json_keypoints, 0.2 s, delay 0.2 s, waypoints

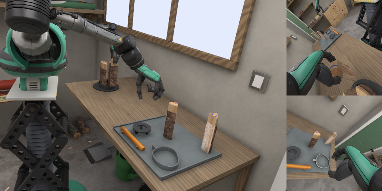R 415 -322 298, 1 -2 -100, 99 -11 1, 42, tips 15 18 125, 24 75 126, 7 75 125, -10 40 66, -21 39 60. L 410 415 243, 1 -1 -100, -13 99 -1, 51, tips 15 -13 124, 24 -78 125, 7 -79 125, -10 -43 56, -22 -42 51. Base. Camera 125 -1110 643, 30 87 -38, 95 -28 11
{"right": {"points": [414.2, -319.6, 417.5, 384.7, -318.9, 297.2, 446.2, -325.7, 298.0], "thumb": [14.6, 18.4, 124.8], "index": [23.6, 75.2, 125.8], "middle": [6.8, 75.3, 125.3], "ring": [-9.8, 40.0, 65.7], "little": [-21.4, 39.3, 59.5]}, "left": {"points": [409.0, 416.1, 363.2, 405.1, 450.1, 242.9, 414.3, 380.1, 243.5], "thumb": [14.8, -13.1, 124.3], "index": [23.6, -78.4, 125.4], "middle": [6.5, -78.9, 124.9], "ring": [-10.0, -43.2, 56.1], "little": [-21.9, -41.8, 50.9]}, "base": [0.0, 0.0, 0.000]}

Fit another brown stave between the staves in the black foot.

{"right": {"points": [413.7, -321.7, 416.5, 384.0, -320.9, 296.1, 446.2, -326.8, 296.9], "thumb": [14.7, 18.5, 124.8], "index": [23.6, 75.3, 125.8], "middle": [6.8, 75.2, 125.2], "ring": [-9.8, 40.0, 65.3], "little": [-20.9, 39.3, 59.0]}, "left": {"points": [409.7, 413.2, 365.2, 405.9, 440.5, 245.0, 413.6, 384.7, 245.3], "thumb": [16.3, -33.1, 121.3], "index": [22.8, -68.5, 123.7], "middle": [6.3, -69.5, 122.7], "ring": [-10.2, -42.7, 55.7], "little": [-21.5, -41.8, 50.9]}, "base": [-4.5, 17.0, -0.001]}
